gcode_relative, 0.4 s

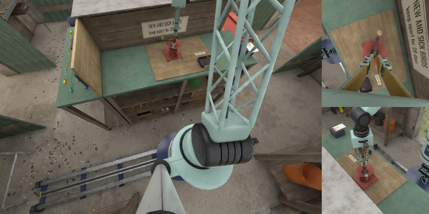R 829 -131 212, 0 0 -100, 90 -44 0, 14. Camera 38 195 703, 40 -11 -91, -26 -97 0

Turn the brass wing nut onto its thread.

G91 G1 X16.0 Y-16.3 Z-12.7 A0.1 B0.0 C0.3 S1.4
